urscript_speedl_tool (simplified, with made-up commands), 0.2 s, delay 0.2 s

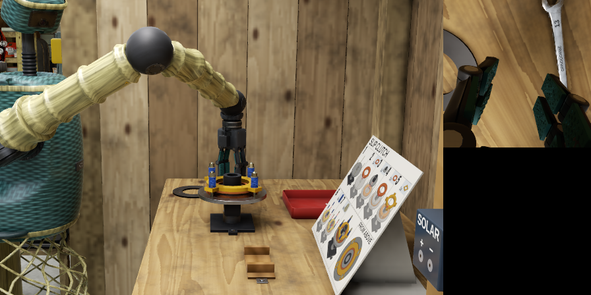R 37 433 1809, 1 100 0, 78 -1 -63, 54. Base. Camera 512, 0 19 98, 100 -1 0

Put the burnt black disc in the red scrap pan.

speedl(in_tool([-0.211, -0.102, 0.051, 0.00, -0.03, 1.67]), a=5)
rq_move(132)
set_base([0.000, 0.000, 0.00])
